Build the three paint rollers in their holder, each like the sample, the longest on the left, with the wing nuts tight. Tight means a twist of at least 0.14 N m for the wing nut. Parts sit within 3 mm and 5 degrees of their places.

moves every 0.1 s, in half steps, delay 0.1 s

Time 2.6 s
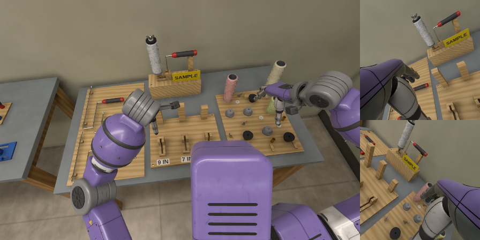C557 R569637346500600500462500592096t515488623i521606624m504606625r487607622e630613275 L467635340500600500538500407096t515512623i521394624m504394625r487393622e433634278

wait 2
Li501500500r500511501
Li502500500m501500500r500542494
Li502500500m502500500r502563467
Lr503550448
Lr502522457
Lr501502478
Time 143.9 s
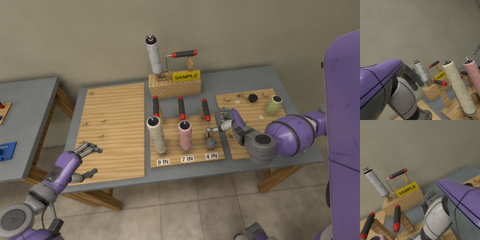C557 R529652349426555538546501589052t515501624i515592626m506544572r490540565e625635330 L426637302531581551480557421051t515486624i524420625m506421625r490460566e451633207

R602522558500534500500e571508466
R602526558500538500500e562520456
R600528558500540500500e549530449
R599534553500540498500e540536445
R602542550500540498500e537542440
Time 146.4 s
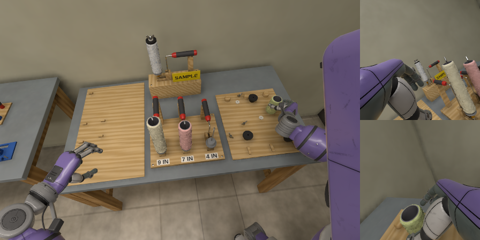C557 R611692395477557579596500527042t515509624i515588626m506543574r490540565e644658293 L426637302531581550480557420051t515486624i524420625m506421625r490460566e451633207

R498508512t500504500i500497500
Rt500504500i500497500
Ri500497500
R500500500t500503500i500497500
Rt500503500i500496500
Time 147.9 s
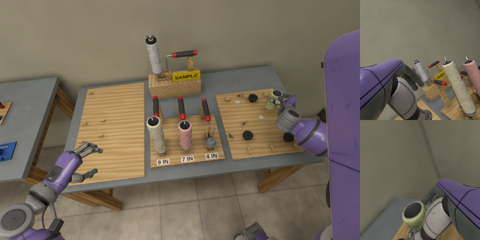C557 R602678393472557577594500534032t515516624i515581625m506543568r490540560e646655295 L426637302531581551480557421051t515486624i524420625m506421625r490460566e451633207

R415412466500482500500m500500497r500501497e480500528
R417412466500480500500e475498534
R417410468500478500500e468496538
R417412468500476500500m500501498r500501499e465494542
R419414467500472500500e462492543
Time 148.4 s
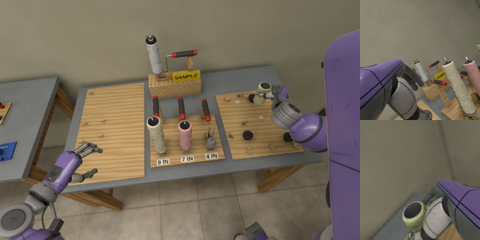C557 R580654384459557571586500550032t515516624i515581625m506543564r490541557e640655303 L426637302531581551480557421051t515486624i524420625m506421625r490460566e451633207

R415422456500470500500e456494542
R411438445500470500500e449500536
R407456436500472500500e437506528
R405472429500476500500e426512519
R404484423500480502500e418516513
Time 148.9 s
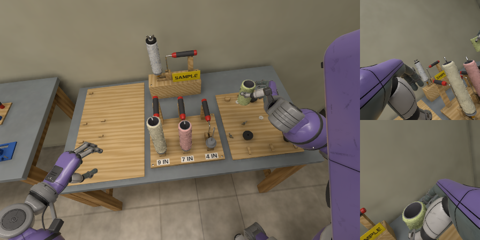C557 R556637369443558558571499571033t515516624i515581625m506544563r490542556e627654313 L426637302531581550480557420051t515486624i524420625m506421625r490460566e451633207

R405492419500482502500e411518506
R407498419500484500500e411518498
R408502422500484500500e404528472
R429512438500486500500e426540446
R455524460498488500500e461542435
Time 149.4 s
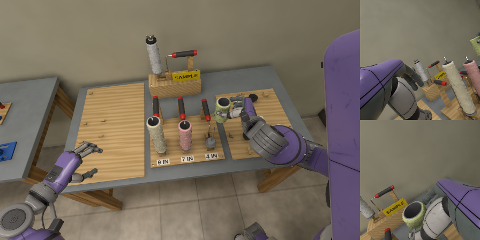C557 R530636347434557549559499581033t515515624i515581625m506544563r490542556e603660313 L426637302531581550480557420051t515486624i524420625m506421625r490460566e451633207

R480540479e494542429
R493560492e520540424
R498582500e545532434
R498594500e557520451
R498592500e552512464
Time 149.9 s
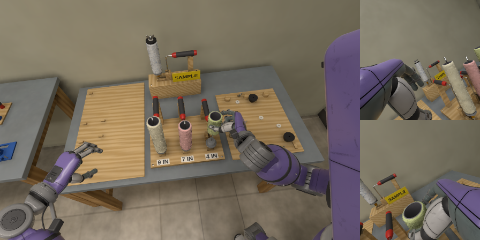C557 R526652343433558546556500583033t515515624i515581625m506544563r490542556e602670295 L426637302531581551480557421051t515486624i524420625m506421625r490460566e451633207

R498576500e540508474
R498556500e526504483
R500540500
R502522500
hold
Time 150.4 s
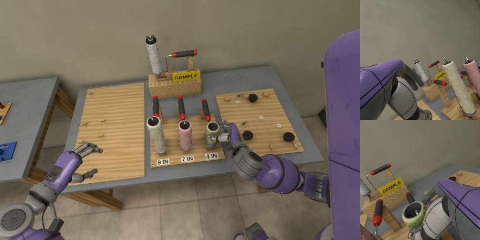C557 R526668343432558546556500583033t515515624i515581625m506544563r490542556e611672288 L426637302531581551480557421051t515486624i524420625m506421625r490460566e451633207

R500500500
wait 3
R500502498502500502500
R501506496505500503500
R503510495505500503500
R503510496
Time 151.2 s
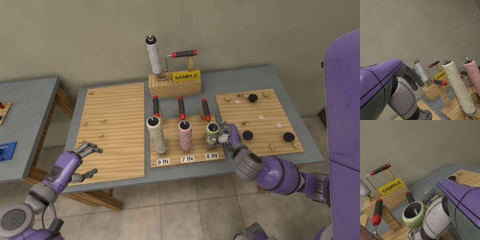C557 R526669343432556547556499583033t515515624i515581625m506544563r490542556e612672287 L426637302531581551480557421051t515486624i524420625m506421625r490460566e451633207

R500510500
R500512500
R500512500
R500512500
R500512500
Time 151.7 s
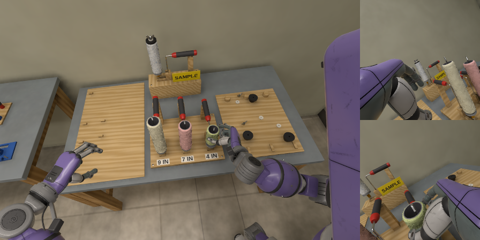C557 R526672343431555547556499583033t515515624i515581625m506544563r490542556e614672285 L426637302531581551480557421051t515486624i524420625m506421625r490460566e451633207

R500512500
R500510500
R500510500
R500510500
hold
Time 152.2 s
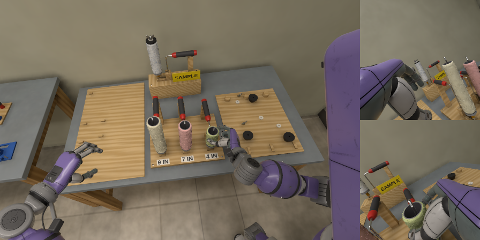C557 R526675343431555547556499583033t515515624i515581625m506544563r490542556e615672285 L426637302531581551480557421051t515486624i524420625m506421625r490460566e451633207

hold
hold
R500498500t500508499i501492500
Rt501500500i500499500
R500496500t500499500i500501500
R502496498t500498500i500501500
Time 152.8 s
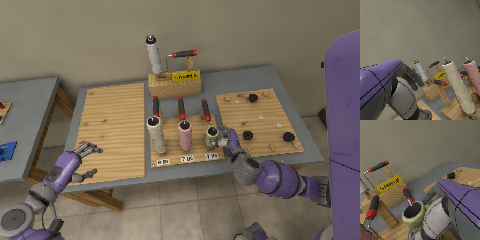C557 R526675343431555547556499583035t515514624i515583625m506544563r490542556e615672284 L426637302531581551480557421051t515486624i524420625m506421625r490460566e451633207

R512490492t500498500i500502500e514498503
R523482486500498498500t500498500i500503500e522496503
R529480488496494489500t500493500i500506500m500499504r500499504e524492511
R531486496491488476500i500503500m500500506r500498506
R544496513487482465500m500500506r500498506
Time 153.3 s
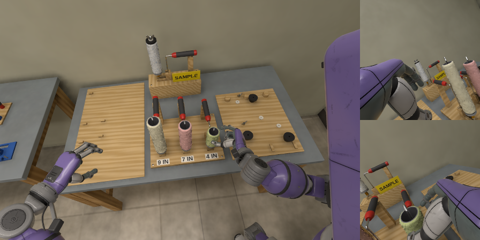C557 R532672340434562543552497585043t515508624i515588625m506544566r490541560e619670287 L426637302531581551480557421051t515486624i524420625m506421625r490460566e451633207

R560508527484478458500m500500506r500499505
R571516539485478456500m500500505r500500504e561458558
R580526547485478456500m500500504e569446559
R584538548485478456500e571442550
R588544549485478454500
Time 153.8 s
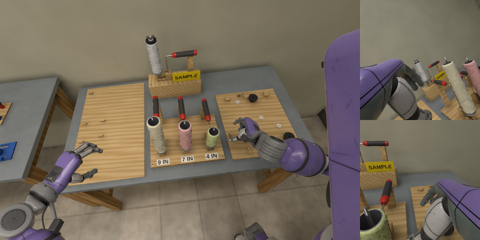C557 R552679350459589521531492595045t515506624i515588625m506544574r490540565e636658301 L426637302531581551480557421051t515486624i524420625m506421625r490460566e451633207

R582550546485478456500
R576558538485478456500
R557568528484480458500
R535572518485482462500
R516562510491488476500
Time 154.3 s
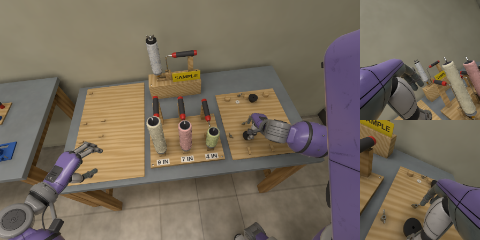C557 R570694358491599504511498599045t515506624i515588625m506544574r490540565e644649306 L426637302531581551480557421051t515486624i524420625m506421625r490460566e451633207

R505548503497494487500e489504504
R500526500
hold
R500502498500500500500
hold
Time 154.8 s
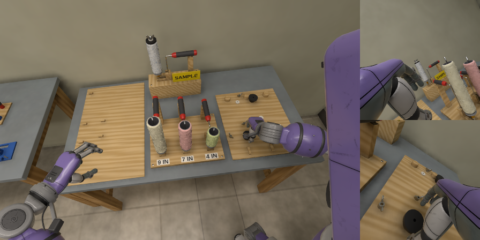C557 R572702358500600501506499600045t515506624i515588625m506544574r490540565e642650308 L426637302531581551480557421051t515486624i524420625m506421625r490460566e451633207

Rt500502500i501498500
R498506500498500500500t500505500i501495500
R498514498i500495500
R498518498t500504500i500495500
R500516498t500504500i500495500
R500510500t500504500i500495500
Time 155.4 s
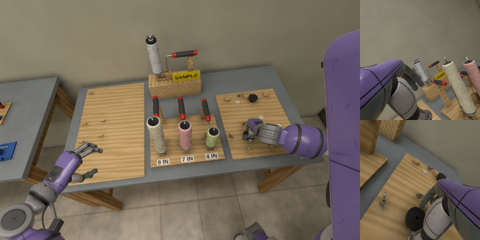C557 R572705358500600500506500600036t515511624i515581625m506544574r490540565e641651307 L426637302531581551480557421051t515486624i524420625m506421625r490460566e451633207

Ri500495500
Rt500503500i500495500
Rt500504500i500495500
Rt500499500i500499500
Rt500504500i500496500
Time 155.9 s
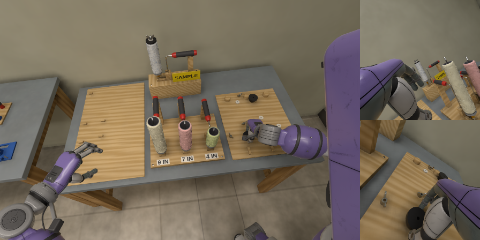C557 R572706358500600500506500600031t515514624i515576626m506544574r490540565e641651307 L426637302531581551480557421051t515486624i524420625m506421625r490460566e451633207

Rt501508499i501492499m500500497r500500498
R500496500t501512499i501489498r500500497
R500482500500498500500i501489498m500500497
R500464502500494500500t501513498i501487497m500500497r500500497
R497444504500480500500i501488498m500500497r500500497
R492426509500464500500m500500497
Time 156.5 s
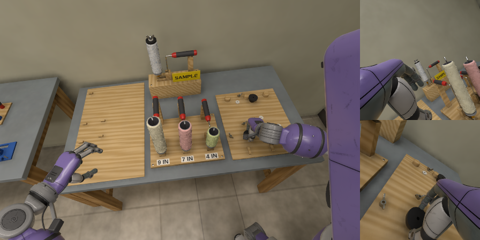C557 R572700358500600500503500600029t515515624i515574625m507544569r490540562e644648309 L426637302531581551480557421051t515486624i524420625m506421625r490460566e451633207

R482412517500456500500m500500497r500501497
R469398522498452500500
R453394521498458500500m500500497r500501497
R440396514500464500500e463474549
R426404503500472500500e440488551
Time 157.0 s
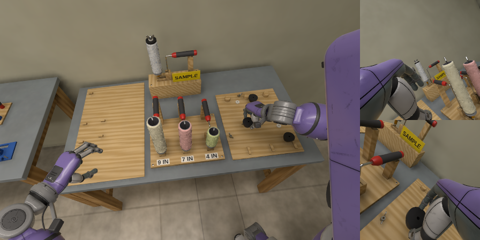C557 R565677362500600500467500594028t515516624i515574625m507544566r490542558e645638317 L426637302531581551480557421051t515486624i524420625m506421625r490460566e451633207

R414412490500478500500m500501498r500501499e420500551
R406420480500482500500e404504549
R401428475500484500500e395498543
R399432473500484502500
R397436472500484502500
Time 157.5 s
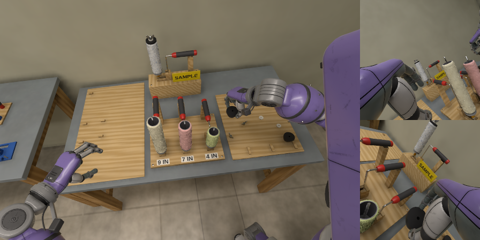C557 R542654359501600500448500585029t515516624i515574625m507545563r490543556e623637330 L426637302531581550480557420051t515486624i524420625m506421625r490460566e451633207

R394440470500484500500
R394442468500484500500
R394442468500484500500
R394442468500484500500
R392442467500484502500
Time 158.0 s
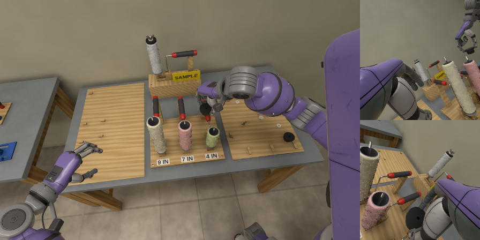C557 R511636350501600500434501576029t515516624i515574625m507545563r490543556e586628336 L426637302531581550480557420051t515486624i524420625m506421625r490460566e451633207

R394446468500484502500e409442495
R392444467502482502500e423418498
R392444467502480502500e433398498
R398448469500480502500e435404486
R408456473500482502500t500512499e434428474
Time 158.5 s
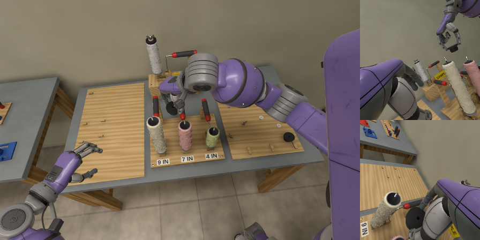C557 R482622341501600500423501563029t515516624i515574625m507545563r490543556e565606334 L426637302531581550480557420051t515486624i524420625m506421625r490460566e451633207

R433470480502486502500e450462473
R463492490502490502500
R484498497499494504500
R496500501
hold
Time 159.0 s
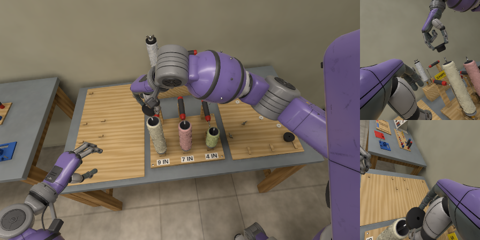C557 R469617337500600500417500555029t515516625i515574625m507545563r490543556e557601329 L426637302531581550480557420051t515486624i524420625m506421625r490460566e451633207

hold
R500502500
R500506500
R500510502
R500512502
